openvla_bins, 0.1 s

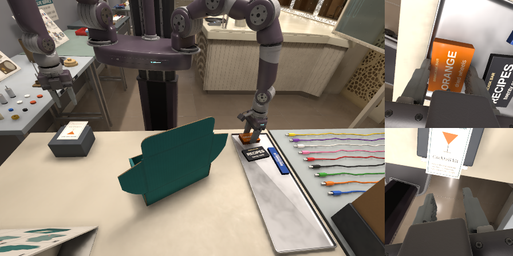R -504 -104 714, -6 76 65, -90 24 -37, 42. L 273 38 841, -5 77 64, 23 63 -74, 54. Base. Camera 581, 6 -77 -64

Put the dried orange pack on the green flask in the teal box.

128 128 128 128 128 128 115 128 128 128 128 128 128 119 128 128 128
